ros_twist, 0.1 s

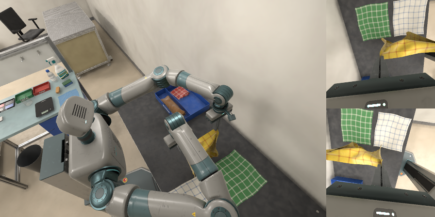R 442 -127 335, 6 1 -100, -98 -17 -6, 2. L 667 -88 336, 0 0 -100, -98 -18 0, 2. Base. Camera 320 -497 1150, 12 63 -77, 93 -35 -13

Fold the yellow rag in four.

right_twist: {linear: {x: 0.000, y: 0.000, z: 0.000}, angular: {x: 0.00, y: 0.00, z: 0.00}}
right_gripper: {position: 0.000}
left_twist: {linear: {x: 0.000, y: 0.000, z: 0.000}, angular: {x: 0.00, y: 0.00, z: 0.00}}
left_gripper: {position: 0.000}
cmd_vel: {linear: {x: 0.000, y: 0.000}, angular: {z: 0.00}}
